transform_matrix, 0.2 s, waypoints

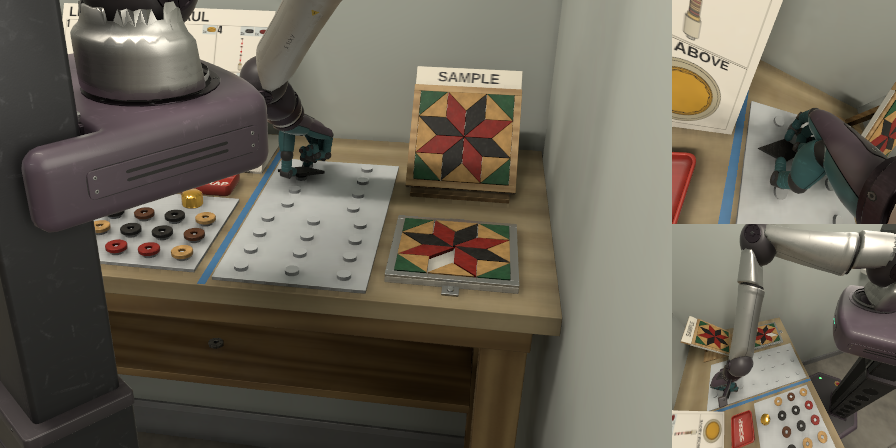R 506 329 10, 0 0 -100, 96 27 0, 17, tips 17 24 107, 18 68 108, 6 43 70, -10 40 62, -21 40 56. Base. Camera -315 -735 608, 57 68 -46, 76 -65 0
matrix: -0.268 0.963 -0.001 0.506 0.963 0.268 0.003 0.329 0.003 0.000 -1.000 0.010; gripper: 0.017; thumb: 0.017 0.024 0.107; index: 0.018 0.068 0.108; middle: 0.006 0.043 0.070; ring: -0.010 0.040 0.062; little: -0.021 0.040 0.056
base: 0.000 0.000 0.000

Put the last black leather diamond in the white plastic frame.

matrix: -0.148 0.989 -0.002 0.504 0.989 0.148 0.002 0.306 0.003 -0.002 -1.000 0.027; gripper: 0.002; thumb: 0.017 0.027 0.106; index: 0.018 0.064 0.107; middle: 0.006 0.043 0.067; ring: -0.010 0.041 0.060; little: -0.021 0.041 0.054
